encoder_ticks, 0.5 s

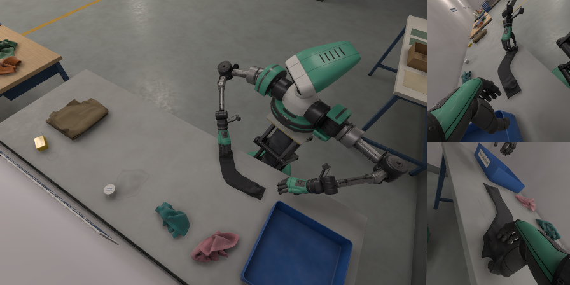R joints 41 75 -56 125 80 -37 -19, 403 -158 19, 7 11 -99, 50 85 13, 54, tips 14 12 124, 21 81 125, 4 81 125, -13 82 122, -27 84 110. L joints 117 89 -104 119 116 -65 -41, 407 273 173, 1 0 -100, -39 92 0, 52, tips 15 -13 124, 21 -81 125, 4 -81 125, -13 -81 121, -27 -83 109. Torso joints 241. Base. Camera 991 308 1161, -41 -40 -82, -75 66 5
2515,2905,1406,3475,2961,1632,1833,54,14,12,124,21,81,125,4,81,125,-13,82,122,-27,84,110,3375,3063,860,3403,3366,1314,1576,52,15,-13,124,21,-81,125,4,-81,125,-13,-81,121,-27,-83,109,241,0,0,2048

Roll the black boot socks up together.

2534,2879,1403,3470,2927,1570,1871,53,17,13,124,21,81,125,4,81,125,-13,81,122,-27,83,110,3376,3063,861,3403,3366,1313,1577,52,15,-13,124,21,-81,125,4,-81,126,-13,-80,121,-27,-83,109,241,0,0,2048
